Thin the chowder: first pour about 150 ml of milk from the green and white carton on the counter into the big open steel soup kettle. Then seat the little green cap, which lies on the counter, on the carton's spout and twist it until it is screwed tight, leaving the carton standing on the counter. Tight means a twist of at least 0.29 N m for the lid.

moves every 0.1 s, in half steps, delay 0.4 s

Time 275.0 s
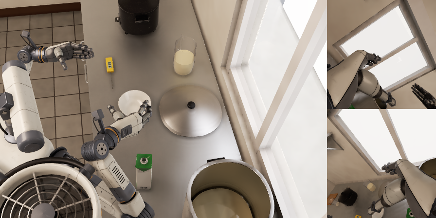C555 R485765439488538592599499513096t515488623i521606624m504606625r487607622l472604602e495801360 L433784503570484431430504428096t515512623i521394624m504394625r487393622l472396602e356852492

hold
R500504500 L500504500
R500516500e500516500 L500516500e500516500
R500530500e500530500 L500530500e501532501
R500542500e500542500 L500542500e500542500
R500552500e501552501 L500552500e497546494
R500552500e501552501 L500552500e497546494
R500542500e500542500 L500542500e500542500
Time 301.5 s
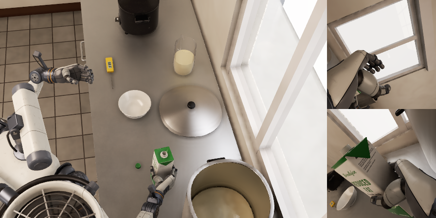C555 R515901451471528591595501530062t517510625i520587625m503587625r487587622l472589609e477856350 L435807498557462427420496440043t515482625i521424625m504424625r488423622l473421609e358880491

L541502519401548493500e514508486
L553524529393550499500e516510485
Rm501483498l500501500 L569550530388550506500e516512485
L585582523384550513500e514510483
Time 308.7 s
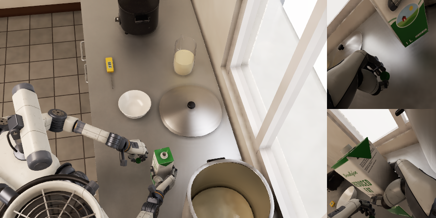C555 R515901451471528591595501530062t517510625i520587625m503586626r487587622l472588609e477856350 L490924474500600500404500471019t515470624i521434625m504437625r488442622l472440609e401867488

R476502512506502500500 L463422508497466500500e496482516
R457508522510502502500 L469424505499466501500e507480510
R440512531516500504500 L472424503500466503500e517478503
R425514537514498506500 L475426500501466504500e525474497
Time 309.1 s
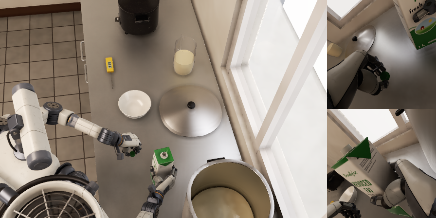C555 R515901451471528591595501530062t517510625i520587625m503586626r487587622l473587609e477856350 L482911477503600497413502451019t515470624i521434625m504437625r488442622l472440609e395863495

R409514542511496506500l499498500e456548515 L475424497501466504500e531460500
R405510540503494503500e450544512 L476426498501466504500e532444505
R402504537496494499500e432544511 L476426498501466504500e532432505
R403502536492498494500e408548515 L476426498501466504500e530424505
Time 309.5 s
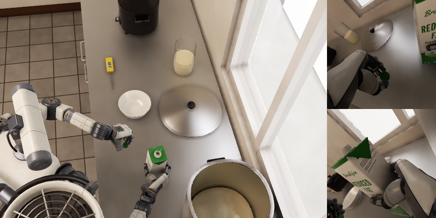C555 R508903455471522593596500529062t517510625i520587625m503586626r487587622l473587609e471866351 L475897479504600497426501433019t515470624i521434625m504437625r488442622l472440609e396859498

R406504533490500490500l500497501 L477428497501466504500e525402506
R419508532490502487500 L480436497501470504500e518390504
R436514526492504489500e440520519 L483446497501474501500e510400499
R457522517496502493500l500499500e453512521 L487462498501480501500e504432496
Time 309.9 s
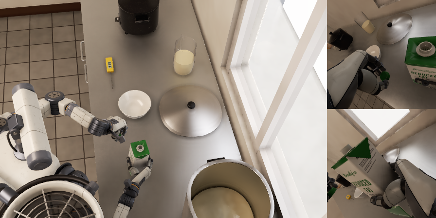C555 R485906466468517593595501533062t517510625i520587625m503586626r487587622l472586609e458877354 L469878479502600499449500414019t515470624i521434625m504437625r488442622l472440609e402848499

R469538511494502494500e466512519 L493476499500488503500e501458496
R477538508e479512515 L496488499
R494520503
R501512499
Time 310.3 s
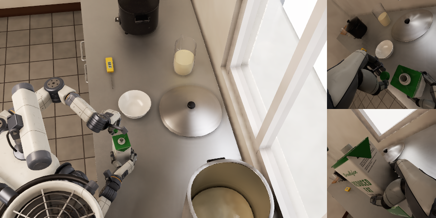C555 R469907472470524592595496532061t518510625i520587625m503586626r487586622l472585609e438884360 L464864478501600500470500405019t515470624i521434625m504437625r488442622l472440609e406826500

R501506499
hold
hold
hold
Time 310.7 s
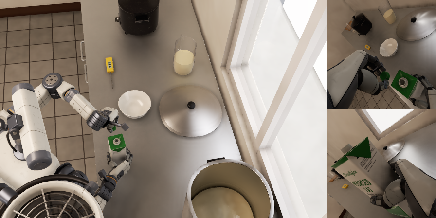C555 R465915474472527592595495531061t518510625i520587625m503586626r487586622l472586609e435886362 L463861478500600500475500403019t515470624i521434625m504437625r488442622l472440609e406821499

hold
L501500499
R501498499
L500500500
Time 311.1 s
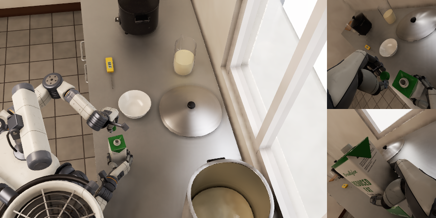C555 R465916474471527592595495531061t518510625i520587625m503586626r487586622l472586609e435886362 L463861478500600500475500403019t515470624i521434625m504437625r488442622l472440609e406821499

L500500500m501505497
hold
hold
Rt502547486l500498500 L503510494e503494497
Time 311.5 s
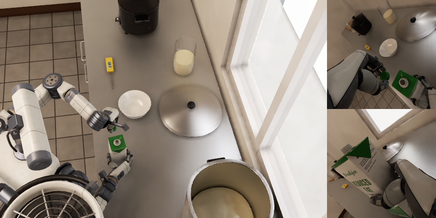C555 R465916474471527592595495531061t518510625i520587625m503586626r487586622l472586609e436886362 L463861478500600500475500403019t515470624i521434625m504437625r488442622l472440609e407821499

R501500499 L506522489e506482492
R501502499 L511536483e511480486
R499504499 L513544479e516486482
L512544480e517500483
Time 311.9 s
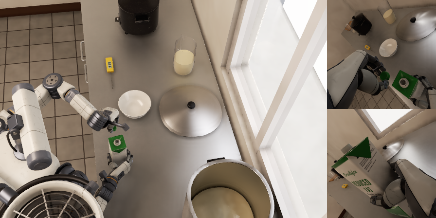C555 R465916474471527592595495531061t518510625i520587625m503586626r487586622l472586609e436886362 L463861478500600500475500403019t515471624i521434625m504438625r488442622l472440609e406821499

L509540486e514516489
L506528492e509516494
L503518497e503506497
L500508500e500502500
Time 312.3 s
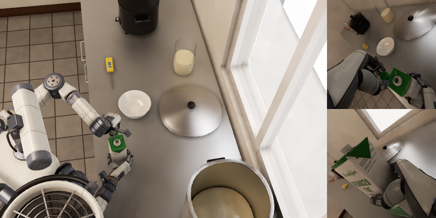C555 R465916474472527592595494531062t518510625i520586625m503586626r487586622l472585609e436886362 L466869475499600500475500403019t515471624i521435625m504438624r488442622l472440609e409818496

Rl499497501
hold
hold
L499504501
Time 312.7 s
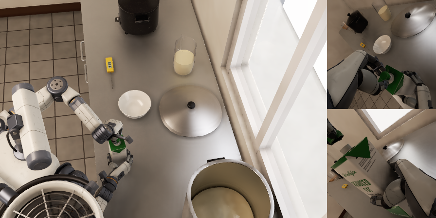C555 R465916474472527592595494531062t518510625i521586625m504586626r487586622l473585609e436886362 L467876473499600500475500403019t515471624i521435625m504438624r488442622l472440609e411820494

Rl499498500 L497510503
L499514501
L501512501
L500510500
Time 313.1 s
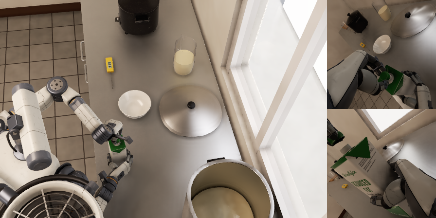C555 R465916474472527592595494531062t518510625i521586625m504586626r487586622l472585609e436886362 L467876473500600500475500403019t515471624i521435625m504438624r488442622l472440609e411820494

L500510500m500504499
Rt501548486l500497501 L500508500
L500506500
L500506500
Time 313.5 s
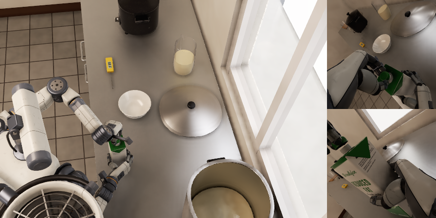C555 R465916474472527592595494531062t518510625i521586625m504586626r487586622l472585609e436886362 L466878473500600500475500403019t515471624i521435625m504438624r488442622l472440609e411822495

hold
Rl499498500
hold
hold
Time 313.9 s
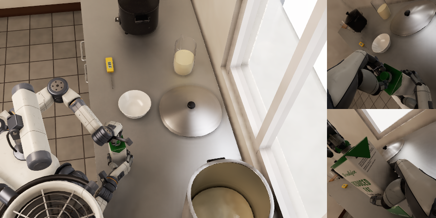C555 R465916474472527592595494531061t518510625i521587625m504586626r487586622l472585609e436886362 L466880473499600500475500403020t515471624i521435625m504437625r488442622l472440609e411823495

L501504501t503482495i499511497m500505498
Rm500483496l500497501 L500506500500506500500
L500506500500540500500t503481494e474518528
Re499498501 L499506501500576500500
